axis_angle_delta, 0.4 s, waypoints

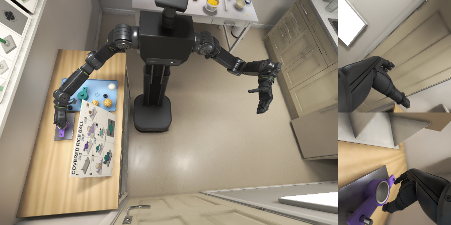R 377 -639 79, 16 -51 -85, 95 30 0, 40, tips 13 4 105, 13 75 107, 5 37 61, -8 34 54, -18 33 49. L 449 368 603, 48 -88 -2, -86 -47 20, 81, tips 13 10 103, 18 -89 104, 3 -89 105, -11 -90 102, -24 -88 86. Base. Camera 730 -113 1161, -37 16 -92, 5 99 15

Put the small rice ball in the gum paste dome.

right position: -5.2 1.8 6.2; rotation: 0.00 0.01 1.00 11.4; gripper: 4.8; thumb: 0.0 -0.6 -0.1; index: 0.0 0.5 -0.1; middle: 0.0 0.0 0.2; ring: 0.0 0.0 0.2; little: 0.0 0.0 0.0
left position: -0.1 0.0 0.0; rotation: -0.10 -0.99 0.03 0.1
base: 0.0 0.0 0.0
